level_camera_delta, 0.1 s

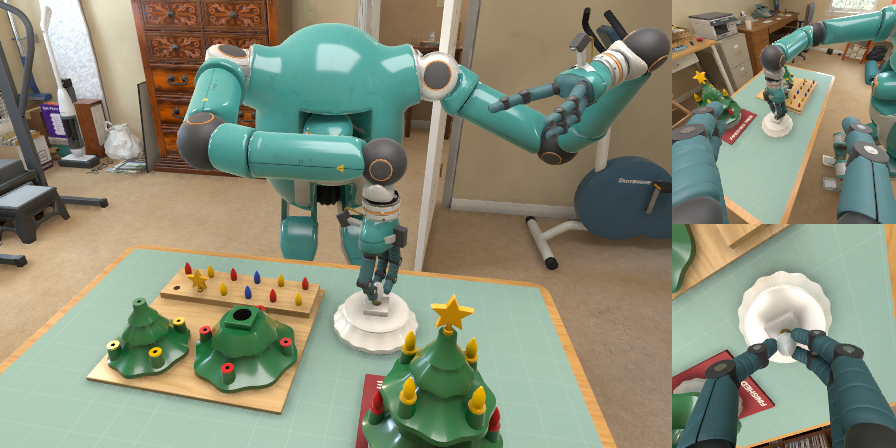R 76 467 623, 2 100 0, 56 -1 83, 13, tips 0 -15 146, 12 16 147, -12 15 147. L 313 189 729, -88 41 -26, -27 4 96, 126, tips 0 75 145, 12 -74 147, -12 -74 147. Base. Camera 553, 0 48 88, 100 -1 0

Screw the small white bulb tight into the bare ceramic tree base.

R500500501501551501487t500507497i500492498m500494498 L500500500 B500500500
